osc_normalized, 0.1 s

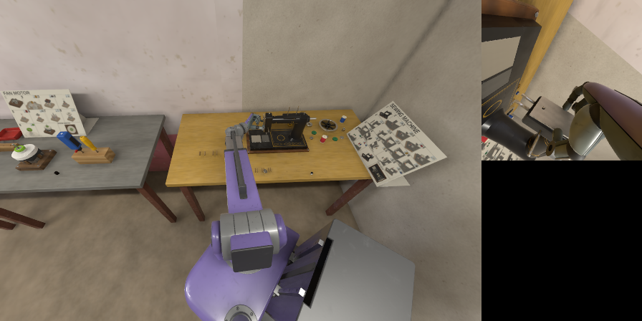R 342 -636 969, -78 -62 -7, 62 -78 0, 16, tips 17 21 106, 18 72 105, 7 32 70, -8 29 64, -17 31 57. Base. Head -55 53. Camera -2 109 1669, 34 -49 -80, -82 -57 0

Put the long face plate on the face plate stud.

[0.000, 0.000, 0.000, 0.000, 0.000, 0.000, 0.98, 0.000, 0.000, 0.000, 0.000, 0.000, 0.000, 0.000, 0.000, 0.000, 0.000, 0.000, 0.000, 0.000, 0.000, 0.000, 0.000, 0.000, 0.000, 0.000, 0.000]
